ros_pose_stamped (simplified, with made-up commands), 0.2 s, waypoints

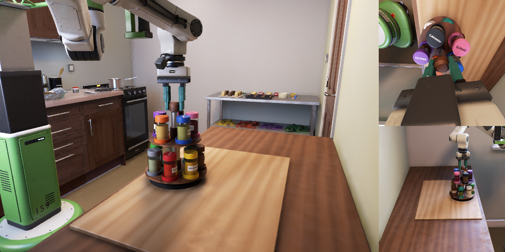R 653 26 255, 0 0 -100, 97 23 0, 35. Base. Camera 1016 -684 386, -39 89 -24, 92 40 -1
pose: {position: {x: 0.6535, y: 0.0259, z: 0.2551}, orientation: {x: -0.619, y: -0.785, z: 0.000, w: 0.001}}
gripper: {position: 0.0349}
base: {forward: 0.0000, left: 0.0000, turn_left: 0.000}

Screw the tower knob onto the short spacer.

pose: {position: {x: 0.6537, y: 0.0260, z: 0.2551}, orientation: {x: -0.740, y: -0.673, z: 0.000, w: 0.001}}
gripper: {position: 0.0251}
base: {forward: 0.0004, left: 0.0002, turn_left: 0.000}
